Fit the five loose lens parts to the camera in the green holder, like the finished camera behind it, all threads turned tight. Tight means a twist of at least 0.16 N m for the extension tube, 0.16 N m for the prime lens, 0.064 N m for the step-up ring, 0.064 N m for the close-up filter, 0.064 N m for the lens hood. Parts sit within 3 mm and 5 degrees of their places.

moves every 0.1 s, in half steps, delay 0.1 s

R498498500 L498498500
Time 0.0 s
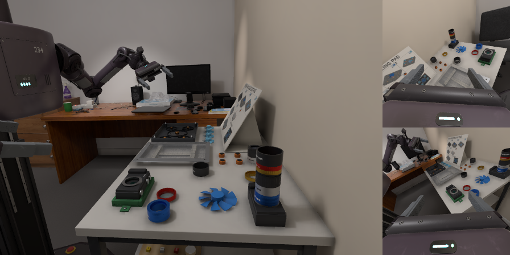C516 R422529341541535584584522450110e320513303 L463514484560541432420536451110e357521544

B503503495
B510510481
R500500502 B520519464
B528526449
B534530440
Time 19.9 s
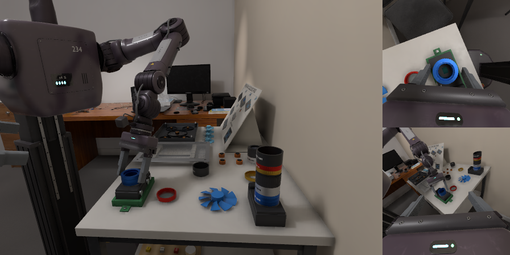C516 R422529336565535568564522427110e313514330 L449577388477590464415499553077e482467471

L518450512509466496500
L533450525509456491500
L550464534507448486500
L565482543504448485500
L579496550500448485500
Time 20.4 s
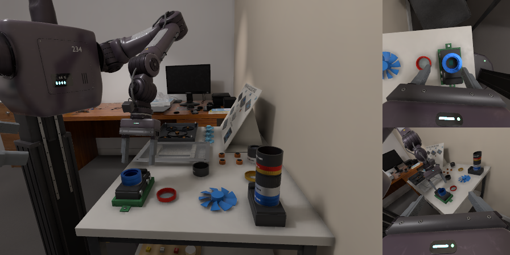C516 R421529336565535568564522427110e313514330 L459566393498594465401504516077e480460479

L587506553499450487500
L589508552499452492500e510526552
L591506551496454495500e507528556
L592504549495456498500e504530557
L591504547496458502500e502534554
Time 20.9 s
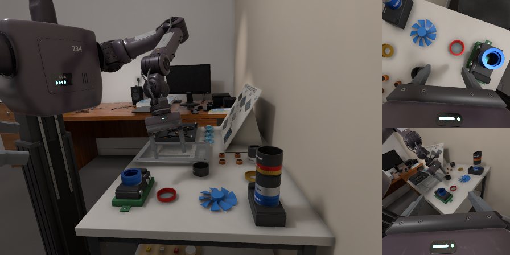C516 R422529336565535568564522427110e313514330 L483567407522592468405512470077e481465494

L591502547497458503500
L591502547497458503500
L590500545497458503500e499522527
L591500547496458502500e500530524
L592502549496458502500
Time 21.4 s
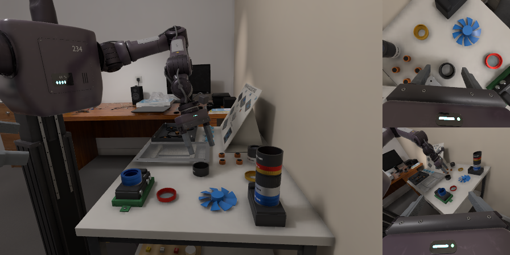C516 R422529335565535568564522427110e313514330 L509568419530592476425507434077e481472504

L591502547497458499500
L591502547497458497500
L589502548494458496500
L589504548494458496500
L589506548493456494500
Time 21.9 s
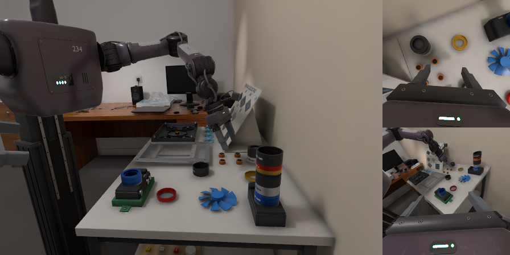C516 R422529336565535567564522427110e313514330 L535569432539591486457504410077e481476505

L578510542493462494500
L559514533494470496500
L535512519494480496500
L510504509
L500498504499498498500
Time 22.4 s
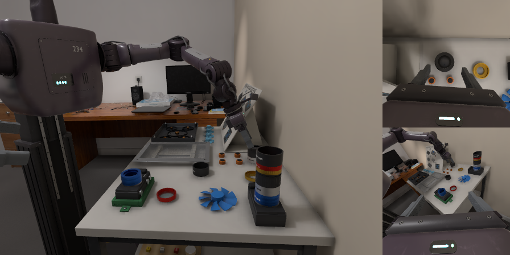C516 R422529336565535567564522427110e313514330 L551572440544589493485500401077e482480503

hold
L498498501
L503506501
L510516502e506500480
L514528502501500502500e507506473
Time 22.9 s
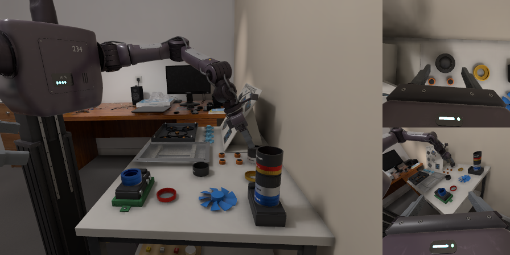C516 R422529336565535568564522427110e313514330 L552573440545589493485500401077e483480502

L521536502e507522473
L518538501
L513526501
L507514501
L502506504
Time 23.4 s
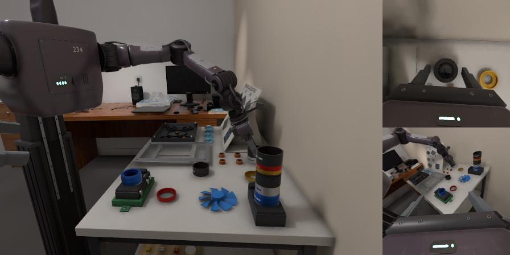C516 R422529336565535567564522427110e313514330 L557582440544590493485500401077e484484497

hold
hold
L498498501500500500473
hold
hold
hold
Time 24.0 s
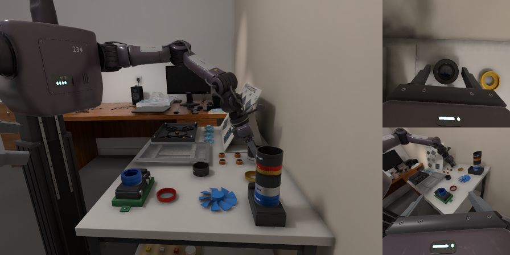C516 R422529336565535568564522427110e313514330 L557582440544590493485500401065e484485497

hold
hold
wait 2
L488474497499502498500
L472452491
L448442482498502501500
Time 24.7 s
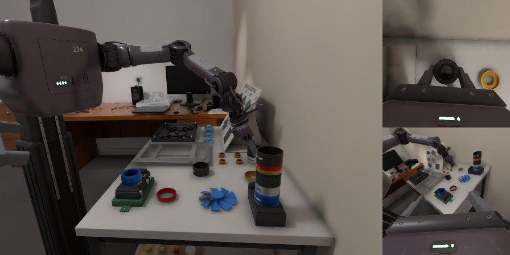C516 R422529336565535568564522427110e313514330 L555579439545589493484500401057e483482499

L425448470496502502500
L414458464496502502500
L411468463
L409476462496502502500e500486496
L408480460496502502500e500484491
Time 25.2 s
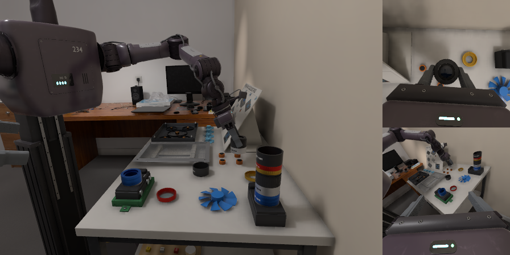C516 R422529336565535568564522427110e313514330 L534568430544589490482497402057e482477503

L407484463496504502500e503490483
L406484461498506501500e504490479
L407486463500506500500e506490469
L407486463503504501500e508490450
L407488463503502501500e508488439
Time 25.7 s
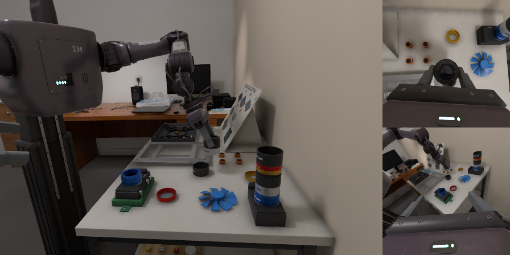C516 R422529336565535568564522427110e313514330 L508564419543589486478496403057e483473496

L407490463502502499500e505486428
L406490461502502499500e497466416
L409490462502502499500e485446402
L409490462e474442398
L407490463e461442393
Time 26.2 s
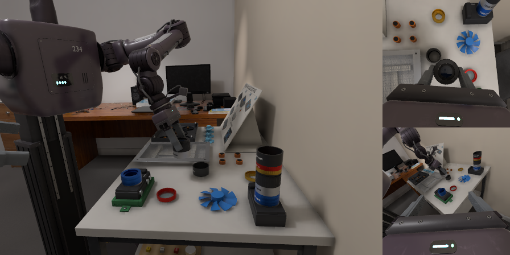C516 R422529336565535568564522427110e313514330 L483561408543589488476498403057e480463472

L408492465502500499500e453452396
L408494465e447464401
L409494462502502499500e438466405
L414496464e430466413
L428502471e443484431
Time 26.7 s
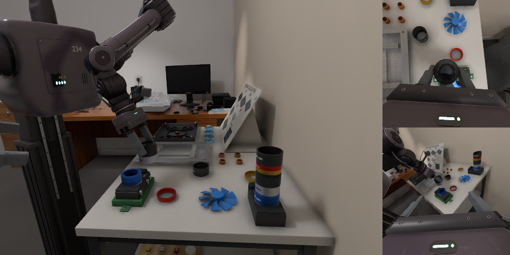C516 R422529335565535568564522427110e313514330 L457560397544589489475500403057e464451445

L448504482501502502500e465502456
L473502493
L491500500500500500500
hold
hold
